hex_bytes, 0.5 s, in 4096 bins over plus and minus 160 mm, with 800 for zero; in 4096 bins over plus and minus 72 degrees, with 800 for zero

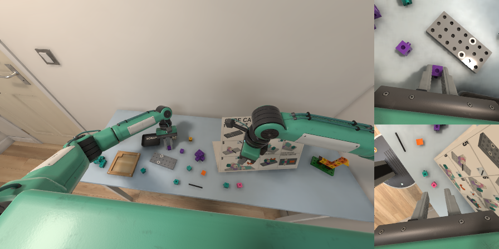R 213 483 237, 0 100 1, 44 0 90, 32. L -106 689 403, 9 87 -48, -98 -1 -19, 19. Base. Head 6 50. Camera 1487, 0 77 64, 100 0 0

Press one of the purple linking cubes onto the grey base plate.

800800800800800800B617F57F9809800800800FF2800800800800800
